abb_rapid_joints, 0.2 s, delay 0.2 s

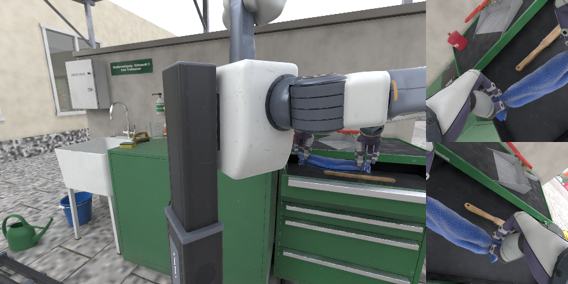R joints 99 38 -110 107 -116 49 -127, 562 -81 79, -3 -2 -100, 88 48 -3, 6, tips 16 28 125, 22 49 125, 5 50 126, -13 47 121, -27 49 109. L joints 71 28 -80 123 43 -115 110, 466 84 78, -3 -1 -100, -88 -48 3, 4, tips 17 -31 125, 22 -52 126, 4 -49 126, -13 -47 121, -27 -49 110. Torso joints 724. Base. Camera -296 -474 340, 46 86 -22, 88 -47 -2
T_ROB_R: MoveAbsJ [98.9,38.0,-109.6,107.2,-115.7,49.4,-127.3], vmax, fine, tool0;
T_ROB_R: g_MoveTo 6.1;
T_ROB_R: Set_thumb [15.6,28.4,124.6];
T_ROB_R: Set_index [21.5,49.4,125.4];
T_ROB_R: Set_middle [5.4,49.6,126.3];
T_ROB_R: Set_ring [-12.5,47.5,121.5];
T_ROB_R: Set_little [-27.2,48.8,109.1];
T_ROB_L: MoveAbsJ [70.9,27.9,-79.8,122.5,42.7,-115.2,109.9], vmax, fine, tool0;
T_ROB_L: g_MoveTo 4.5;
T_ROB_L: Set_thumb [17.0,-31.0,125.1];
T_ROB_L: Set_index [21.7,-51.7,126.1];
T_ROB_L: Set_middle [3.7,-49.2,126.4];
T_ROB_L: Set_ring [-12.9,-47.1,121.2];
T_ROB_L: Set_little [-27.2,-48.9,109.5];
Set_torso [724.1];
Set_base [0.0,0.0,0.0];

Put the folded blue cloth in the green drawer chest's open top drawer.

T_ROB_R: MoveAbsJ [92.8,35.0,-112.4,96.9,-109.7,38.8,-145.8], vmax, fine, tool0;
T_ROB_R: g_MoveTo 0.0;
T_ROB_R: Set_thumb [20.2,71.9,103.6];
T_ROB_R: Set_index [18.3,26.0,113.0];
T_ROB_R: Set_middle [4.9,35.5,118.4];
T_ROB_R: Set_ring [-12.4,47.4,121.2];
T_ROB_R: Set_little [-27.1,49.6,109.1];
T_ROB_L: MoveAbsJ [73.0,22.8,-92.5,115.9,45.7,-111.1,127.7], vmax, fine, tool0;
T_ROB_L: g_MoveTo 0.0;
T_ROB_L: Set_thumb [21.2,-75.1,102.8];
T_ROB_L: Set_index [17.8,-25.6,113.0];
T_ROB_L: Set_middle [5.2,-35.8,118.6];
T_ROB_L: Set_ring [-12.8,-46.9,121.1];
T_ROB_L: Set_little [-27.1,-49.3,109.1];
